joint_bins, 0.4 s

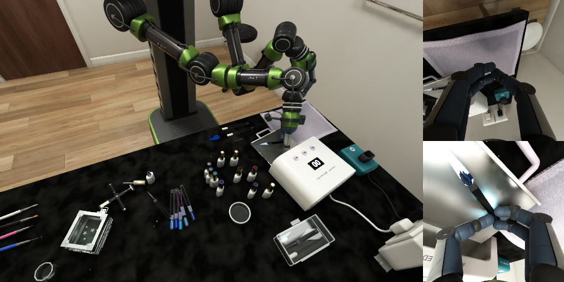R joints -37 64 45 -36 -87 -107, 716 181 14, 11 14 -98, -79 61 0, 0, tips 0 -8 129, 12 10 132, -12 5 129. L joints 3 32 125 -48 -110 -137, 580 340 106, 36 14 -92, 22 95 23, 0, tips 0 4 145, 12 -5 146, -12 -5 146. Torso joints 292. Camera 1030 -301 599, -56 30 -77, 42 91 4

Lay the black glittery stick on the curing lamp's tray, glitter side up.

128 128 128 128 128 128 27 128 119 129 128 136 129 128 137 129 128 128 128 128 128 128 0 128 128 128 128 128 128 128 128 128 128
